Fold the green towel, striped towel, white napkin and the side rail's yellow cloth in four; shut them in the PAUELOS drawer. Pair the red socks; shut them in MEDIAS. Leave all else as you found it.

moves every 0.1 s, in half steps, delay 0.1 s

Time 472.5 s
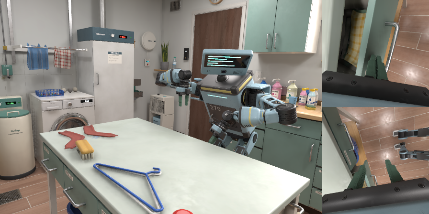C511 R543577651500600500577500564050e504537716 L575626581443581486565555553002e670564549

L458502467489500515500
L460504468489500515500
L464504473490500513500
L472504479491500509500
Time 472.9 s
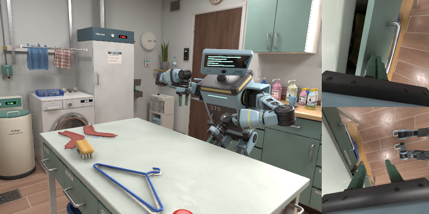C511 R543576651500600500577500564050e504537716 L568626575435574480559565549002e668567550

hold
hold
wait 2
L487502490
L484502488
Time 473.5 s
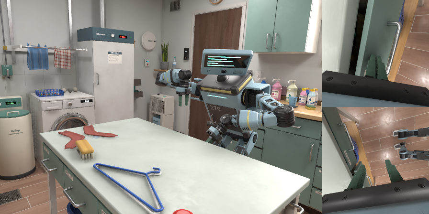C511 R543576651500600500577500564050e504537716 L567626575434572479558566548002e668568550

L481502485
L479502484
L481502485
L481502485
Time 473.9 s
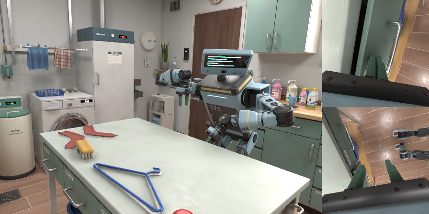C511 R543576651500600500577500564050e504537716 L565626573434572479558566548002e667568550

L481502485
L481502485
L481502485
L481502485
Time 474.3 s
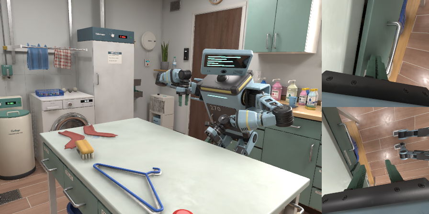C511 R543576651500600500577500564050e504537716 L564626571434572479558566548002e666568550

L481502485
L481502485
L481502485
L481502485e487494500
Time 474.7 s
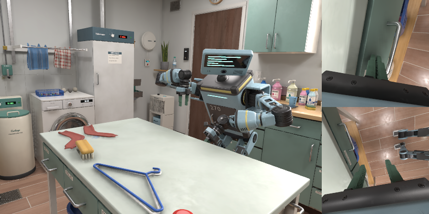C511 R543576651500600500577500564050e504537716 L562626570434572479558566548002e665567550

L481502485
L481502485
L477502483
L496502498500500500500
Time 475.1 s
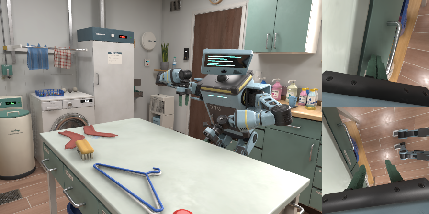C511 R543576652500600500577500564050e504537716 L561626569435573479558566548001e664566550

L496504498499500502500
hold
hold
hold
